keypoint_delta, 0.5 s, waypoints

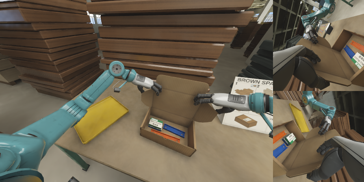R 315 308 290, -6 87 49, -85 -30 43, 66, tips 14 8 125, 21 88 126, 4 90 125. L 79 308 397, 41 87 28, -89 30 35, 60, tips 14 -11 125, 21 -85 126, 5 -88 125. Base. Head 24 37. Camera 1336, 0 59 80, 100 0 0

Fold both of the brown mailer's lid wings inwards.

R479493508488514455523509499t501498500i500497500m500495501 L520494487493506466467514519t501492499i500507499m499509500 B500500500
